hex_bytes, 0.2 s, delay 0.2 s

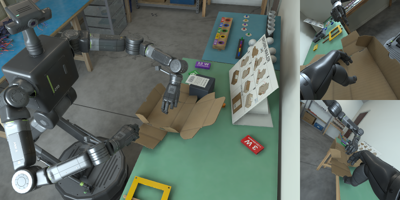R -163 921 694, 30 87 40, 52 -50 69, 46, tips 15 16 124, 24 77 126, 6 77 125, -10 40 66, -22 39 60. L 6 961 905, -9 100 3, 35 0 94, 45, tips 15 -16 125, 24 -77 125, 6 -77 126, -10 -40 66, -21 -39 60. Base. Camera 1825, -6 70 71, 100 9 0

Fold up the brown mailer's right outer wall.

83680284A7E67F68178788008008008008008008008008008008008008008008007C28678D380680B834871800800800800800800800800800800800800800800800800800800
